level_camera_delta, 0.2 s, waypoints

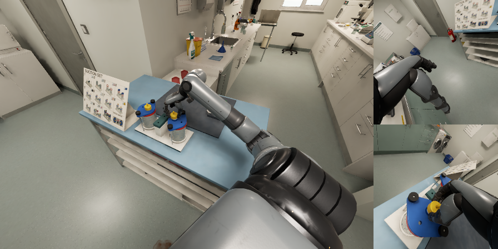R -66 448 520, 0 100 -2, -97 1 23, 29, tips 17 23 123, 25 68 124, 6 68 124, -14 43 56. L -576 226 -126, 0 100 0, 62 0 -79, 96, tips 17 13 122, 29 -106 123, 6 -107 125, -18 -107 121. Base. Head -38 45. Camera 629, 0 71 71, 100 0 0

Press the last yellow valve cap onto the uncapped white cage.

R501503501500500500486t502525493i499487496m500486494r500500500 L501500501500500500500 B499500500 E500500
